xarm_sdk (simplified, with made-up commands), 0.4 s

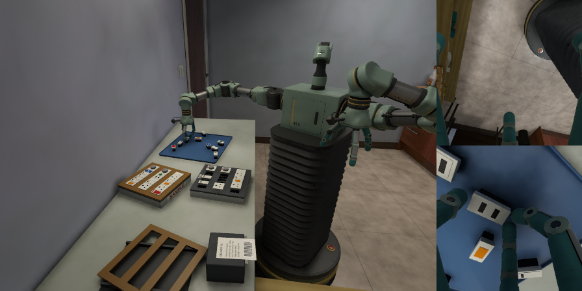R 291 -705 37, 1 0 -100, -82 -57 0, 39, tips 0 -59 147, 10 6 147, -10 6 147. L 356 278 295, 0 0 -100, 0 -100 0, 142, tips 0 82 147, 71 -41 147, -71 -41 147. Base. Camera 1161 496 658, -62 -65 -43, -72 70 -1
right.set_servo_cartesian([290.9, -704.8, 36.7, -179.7, -0.2, -55.0])
right.set_gripper_position(233)
right.move_thumb(0.0, -59.5, 146.9)
right.move_index(10.1, 6.0, 146.8)
right.move_middle(-9.7, 5.8, 147.0)
left.set_servo_cartesian([355.7, 277.6, 295.4, -180.0, 0.1, 0.0])
left.set_gripper_position(850)
left.move_thumb(0.0, 82.0, 146.6)
left.move_index(71.1, -41.1, 146.5)
left.move_middle(-71.1, -41.0, 146.5)
base.move(0.0, 0.0, 0.0)

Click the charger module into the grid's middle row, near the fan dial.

right.set_servo_cartesian([291.1, -705.0, 33.3, -179.7, -0.3, -55.0])
right.set_gripper_position(208)
right.move_thumb(0.0, -53.0, 146.9)
right.move_index(6.2, 3.5, 144.8)
right.move_middle(-5.2, 3.3, 144.0)
left.set_servo_cartesian([355.6, 277.8, 295.4, -180.1, 0.1, 0.0])
